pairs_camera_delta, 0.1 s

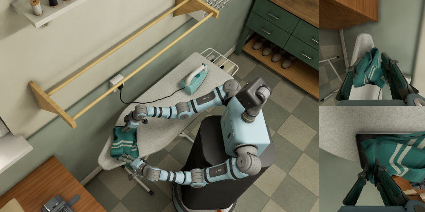R -202 132 1817, -45 45 77, 4 87 -49, 8. L -187 307 1677, -69 -13 72, -34 -81 -48, 50. Camera 2571, 7 -54 -84

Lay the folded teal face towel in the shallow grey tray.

R: position x=+0 y=+0 z=+0 rotation rx=+0.4 ry=+0.0 rz=+0.1 grip=-3 | L: position x=+0 y=+0 z=+0 rotation rx=-0.3 ry=-0.2 rz=+0.8
